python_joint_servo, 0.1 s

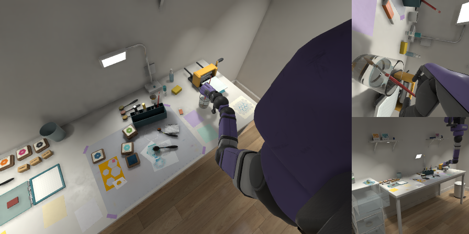R joints 135 17 68 -26 -19 -72, -387 -530 220, -74 -44 -51, 50 -87 2, 22, tips 16 19 106, 17 77 105, 6 36 86, -8 32 76, -18 32 69. Torso joints 452. Base. Head -122 58. Camera 163 -58 976, -28 -45 -85, -85 53 0
arm.servo_j([2.363, 0.288, 1.187, -0.456, -0.324, -1.255])
arm.gripper.move(0.022)
arm.move_thumb(0.016, 0.019, 0.106)
arm.move_index(0.017, 0.077, 0.105)
arm.move_middle(0.006, 0.036, 0.086)
arm.move_ring(-0.008, 0.032, 0.076)
arm.move_little(-0.018, 0.032, 0.069)
torso.move(0.452)
base.move(0.000, 0.000, 0.000)
head.move(-2.130, 1.011)

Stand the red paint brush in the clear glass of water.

arm.servo_j([2.363, 0.287, 1.191, -0.457, -0.327, -1.254])
arm.gripper.move(0.023)
arm.move_little(-0.018, 0.032, 0.071)
head.move(-2.127, 1.011)
